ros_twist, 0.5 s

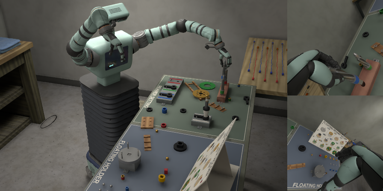R 579 -330 1367, 0 0 -100, 100 0 0, 81, tips 13 -10 103, 18 89 104, 3 90 105. L 643 434 1098, 0 0 -100, -99 -13 0, 11, tips 13 -27 104, 20 -52 105, 5 -49 105. Base. Camera 1756 -1147 1952, -67 56 -49, 65 76 -3

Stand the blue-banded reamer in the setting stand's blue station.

right_twist: {linear: {x: 0.001, y: 0.000, z: 0.000}, angular: {x: 0.00, y: 0.00, z: 0.00}}
right_gripper: {position: 0.081}
right_thumb: {thumb_x: 0.000, thumb_y: 0.000, thumb_z: 0.000}
right_index: {index_x: 0.000, index_y: 0.000, index_z: 0.000}
right_middle: {middle_x: 0.000, middle_y: 0.000, middle_z: 0.000}
left_twist: {linear: {x: -0.087, y: -0.146, z: 0.007}, angular: {x: 0.00, y: 0.00, z: 0.00}}
left_gripper: {position: 0.000}
left_thumb: {thumb_x: 0.000, thumb_y: 0.000, thumb_z: 0.000}
left_index: {index_x: 0.000, index_y: 0.000, index_z: 0.000}
left_middle: {middle_x: 0.000, middle_y: 0.000, middle_z: 0.000}
cmd_vel: {linear: {x: 0.000, y: 0.000}, angular: {z: 0.000}}
